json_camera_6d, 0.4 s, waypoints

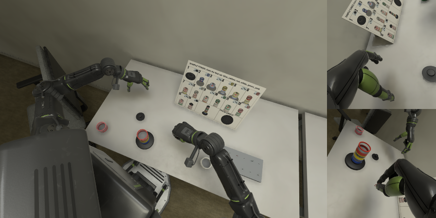R 67 137 714, -9 36 93, -74 -65 18, 0, tips 15 42 124, 17 52 125, 6 45 63, -10 43 56, -22 42 51. L -150 -120 859, 0 43 90, -98 19 -9, 93, tips 15 8 124, 24 -101 125, 6 -101 125, -9 -40 66, -21 -39 59. Base. Camera 877, 0 -44 -90
{"right": {"position": [0.067, 0.137, 0.714], "rotation": [-0.665, 0.672, -0.327, -0.741, -0.647, 0.178], "gripper": 0.000, "thumb": [0.015, 0.042, 0.124], "index": [0.017, 0.052, 0.125], "middle": [0.006, 0.045, 0.063], "ring": [-0.010, 0.043, 0.056], "little": [-0.022, 0.042, 0.051]}, "left": {"position": [-0.150, -0.120, 0.859], "rotation": [0.212, 0.883, -0.420, -0.977, 0.193, -0.089], "gripper": 0.093, "thumb": [0.015, 0.008, 0.124], "index": [0.024, -0.101, 0.125], "middle": [0.006, -0.101, 0.125], "ring": [-0.009, -0.040, 0.066], "little": [-0.021, -0.039, 0.059]}, "base": [0.000, 0.000, 0.000]}

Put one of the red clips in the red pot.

{"right": {"position": [-0.081, 0.101, 0.710], "rotation": [-0.286, 0.862, -0.419, -0.945, -0.325, -0.025], "gripper": 0.000, "thumb": [0.017, 0.052, 0.121], "index": [0.019, 0.041, 0.121], "middle": [0.007, 0.045, 0.062], "ring": [-0.010, 0.043, 0.056], "little": [-0.022, 0.042, 0.051]}, "left": {"position": [-0.150, -0.120, 0.859], "rotation": [0.212, 0.883, -0.420, -0.977, 0.193, -0.089], "gripper": 0.094, "thumb": [0.015, 0.008, 0.124], "index": [0.024, -0.101, 0.125], "middle": [0.006, -0.102, 0.126], "ring": [-0.009, -0.040, 0.066], "little": [-0.021, -0.039, 0.059]}, "base": [0.000, 0.000, 0.000]}
